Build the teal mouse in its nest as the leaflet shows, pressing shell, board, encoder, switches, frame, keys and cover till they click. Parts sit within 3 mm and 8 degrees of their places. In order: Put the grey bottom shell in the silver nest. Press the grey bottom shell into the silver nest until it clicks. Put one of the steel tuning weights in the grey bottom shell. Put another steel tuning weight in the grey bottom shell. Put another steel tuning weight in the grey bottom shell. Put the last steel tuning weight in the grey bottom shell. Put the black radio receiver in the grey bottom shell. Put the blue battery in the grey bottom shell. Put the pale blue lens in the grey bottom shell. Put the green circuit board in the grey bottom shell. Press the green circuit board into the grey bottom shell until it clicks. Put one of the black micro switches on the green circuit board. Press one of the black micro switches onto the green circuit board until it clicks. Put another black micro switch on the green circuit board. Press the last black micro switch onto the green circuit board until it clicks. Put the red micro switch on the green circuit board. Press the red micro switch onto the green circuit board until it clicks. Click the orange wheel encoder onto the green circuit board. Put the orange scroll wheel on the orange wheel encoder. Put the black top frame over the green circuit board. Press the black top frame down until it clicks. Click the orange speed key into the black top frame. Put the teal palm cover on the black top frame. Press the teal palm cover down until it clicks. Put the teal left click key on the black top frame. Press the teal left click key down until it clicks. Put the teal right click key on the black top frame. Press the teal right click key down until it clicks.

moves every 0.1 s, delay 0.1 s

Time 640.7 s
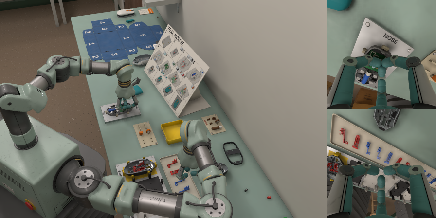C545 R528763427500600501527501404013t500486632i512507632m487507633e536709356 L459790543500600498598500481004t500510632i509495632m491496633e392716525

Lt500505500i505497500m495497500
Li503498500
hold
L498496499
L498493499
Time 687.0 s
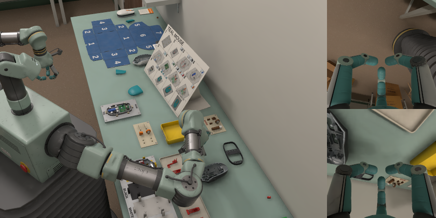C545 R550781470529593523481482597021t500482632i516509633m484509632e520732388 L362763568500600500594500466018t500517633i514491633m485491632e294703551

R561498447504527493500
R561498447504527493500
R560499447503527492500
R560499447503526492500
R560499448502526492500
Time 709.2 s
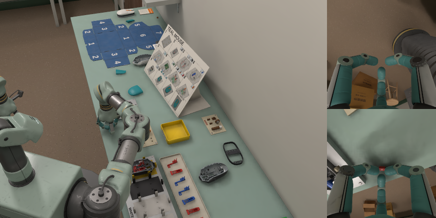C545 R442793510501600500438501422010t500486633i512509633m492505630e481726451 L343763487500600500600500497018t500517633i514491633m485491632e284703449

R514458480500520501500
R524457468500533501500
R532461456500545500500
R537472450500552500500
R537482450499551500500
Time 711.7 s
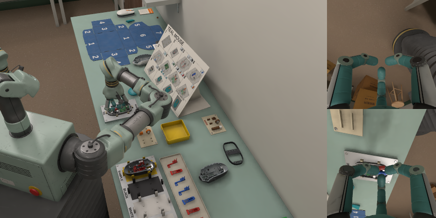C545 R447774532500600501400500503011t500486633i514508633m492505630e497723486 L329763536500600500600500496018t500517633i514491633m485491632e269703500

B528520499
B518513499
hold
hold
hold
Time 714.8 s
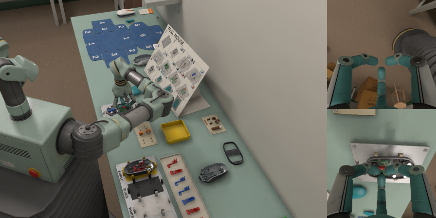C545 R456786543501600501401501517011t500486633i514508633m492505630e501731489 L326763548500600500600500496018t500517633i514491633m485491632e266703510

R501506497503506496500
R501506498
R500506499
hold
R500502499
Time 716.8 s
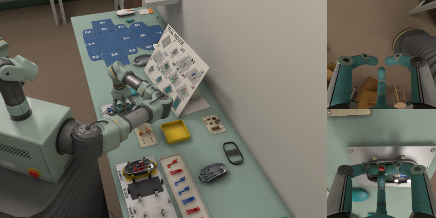C545 R456790542505600504403504523015t500484633i515509633m490506630e501733488 L326763548500600500600500496018t500517633i514491633m485491632e266703510

R504490493496500505500
Rm498501502
Rt500500499m497502502
R500498498500500501500i500499499
R500499499t500501499m498501501
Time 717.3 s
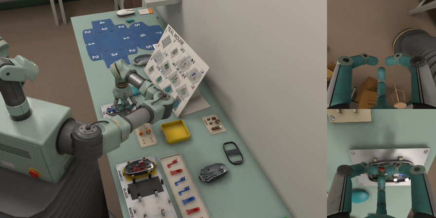C545 R457788541500600500403500523017t500483633i515509633m487508632e502732487 L326763548500600500600500496018t500517633i514491633m485491632e266703510

hold
Rt500505500i496498500m503498501
Ri496498500
Rt500505500i496498500m504498500
Rt500504500i496497500m504498500
Rt500504500i496498500m504498500
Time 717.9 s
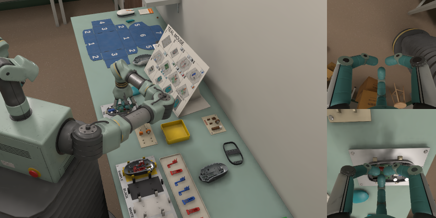C545 R457788541500600500403500523007t500489632i510506633m490506633e502733487 L326763548500600500600500496018t500517633i514491633m485491632e266703510

Rt500504500i496498500m504498500
Rt500505500i496498500m504497500
Ri496497500m504497500
Rt500502498i496498497m504498497
R501501499t500503497i495497496m505497496
R501503499
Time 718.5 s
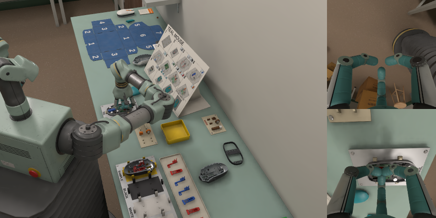C545 R457788541500600500403500523000t500493633i507504633m493504634e502733487 L326763548500600500600500496018t500517633i514491633m485491632e266703510

R501504499t500504498i495497497
R500504499
R500503499
R500504499
R500505498
R500507498t500503498
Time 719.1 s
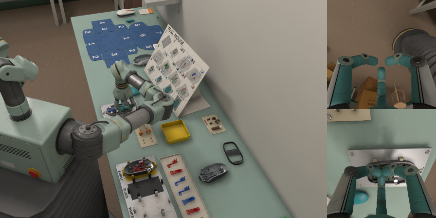C545 R456789541500600501403500523000t500493632i507504633m493503633e502734487 L326763548500600500600500496018t500517633i514491633m485491632e266703510

R501509498t500507496i490495493m510495493
R501510499t500516488i479488480m521488480
R501512498t500524478i471484465m529484465
R501512499t500525477i470483463m529483463
hold
R500511499t500524478
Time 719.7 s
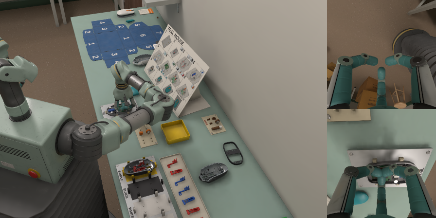C545 R457789541500600501403500523000t500494632i507504632m494503632e502734487 L326763547500600500600500496018t500517633i514491633m485491632e266703511

R500508499
R500505499
R500502499
R500500499
hold
R500500498
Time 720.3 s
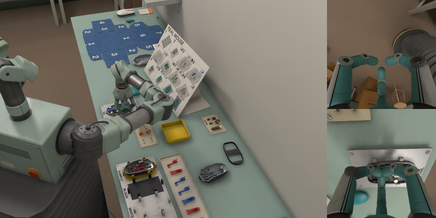C545 R457789541500600500403500523000t500494632i506504633m494503633e502734487 L326763548500600500600500496018t500517633i514491633m485491632e266703511

hold
hold
hold
R500503499
R500506499
R500508499
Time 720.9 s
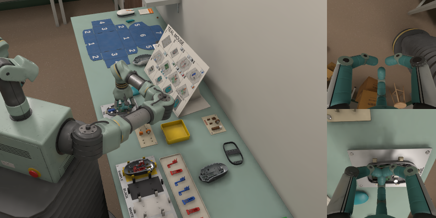C545 R457789541500600500403500523000t500494632i506504633m494503633e502734487 L326763548500600500600500496018t500517633i514491633m485491632e266703510

R500509499
R500511499
R500513499
R500514499
hold
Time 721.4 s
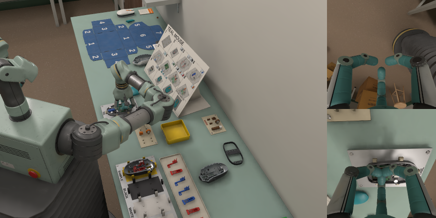C545 R457789541500600501403500523000t500494632i506504633m494503633e502734487 L326763547500600500600500496018t500517633i514491633m485491632e266703511

R500515499
hold
hold
hold
R500510498
R500507498
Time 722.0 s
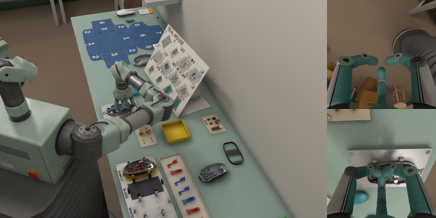C545 R457789541500600501403499523000t500494632i506504632m495503632e502734487 L326763547500600500600500496018t500517633i514491633m485491632e266703511

R500503499
R500500499
hold
R500500499
hold
hold
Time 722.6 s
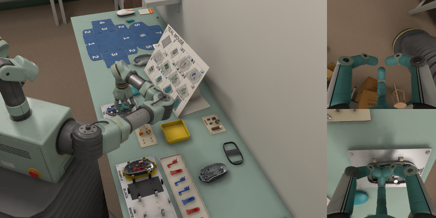C545 R457789541500600500403500523000t500494632i506504632m495503632e502734487 L326763548500600500600500496018t500517633i514491633m485491632e266703511

R500497499t500513490i482489484m518490484
R500494499t500499500i499500500m501500500
R500491499t500498500i501501500m498501500
R500489499t500490500i508505500m491505500
R500489500t500489500i509505499m489506498
R500491502m489506499
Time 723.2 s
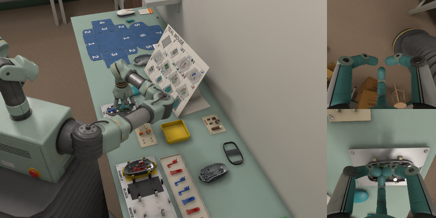C545 R456787541500600500403500523008t500488632i510506633m490506633e502732487 L326763548500600500600500496018t500517633i514491633m485491632e266703510

R500494502m492505499
Rm495503500
hold
hold
Rm501499501
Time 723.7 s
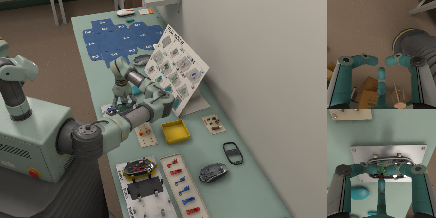C545 R456785542500600500403500523024t500481633i516509632m480512632e502731488 L326763548500600500600500496018t500517633i514491633m485491632e266703510

hold
R501499497500498500500m502498501
R503500494500494500500m503498500
R505501491500490499500
R507502488500487499500m502499500
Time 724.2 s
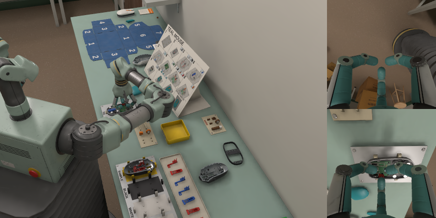C545 R456785541500600500402500521023t500481633i516509632m482510633e502731488 L326763548500600500600500496018t500517633i514491633m485491632e266703510

R507503487500486499500m502499500
R506504487501486499500
R505505489501489499500
R503506493
R502505496
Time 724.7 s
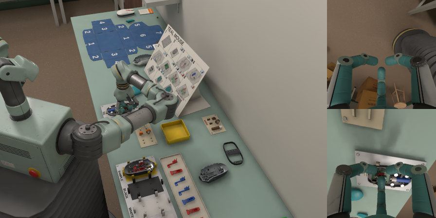C545 R459787537502600501400502502021t500481633i516509632m485509633e506731484 L326763548500600500600500496018t500517633i514491633m485491632e266703510

R501504498m500501500
hold
hold
hold
hold
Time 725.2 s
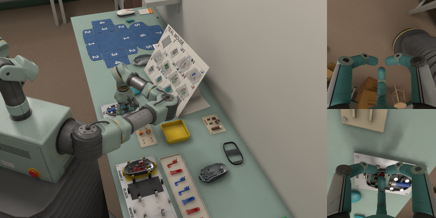C545 R459789536502600501400502500021t500481633i516509632m485509633e506731484 L326763548500600500600500496018t500517633i514491633m485491632e266703510

R499499501m499500500
R498499502
R498500503500500499500
R498500503
hold
hold
